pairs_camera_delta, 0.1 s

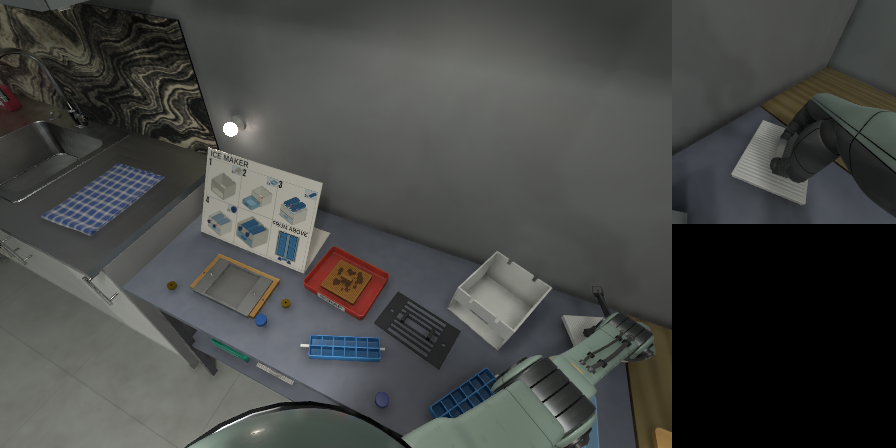R 697 291 851, 3 36 93, 100 6 -6, 19, tips 19 30 148, 20 82 150, 8 54 75, -14 51 67. Base. Head -18 47. Camera 881, 0 -68 -73

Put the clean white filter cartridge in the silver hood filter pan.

position x=+0 y=+0 z=-1 grip=-15 thumb thumb_x=+1 thumb_y=+18 thumb_z=-4 index index_x=+3 index_y=-19 index_z=-5 middle middle_x=+0 middle_y=-1 middle_z=+1 ring ring_x=+0 ring_y=-1 ring_z=+0 | base forward=+0 left=+0 turn_left=+0.0 | head pan=+0.1 tilt=+0.0
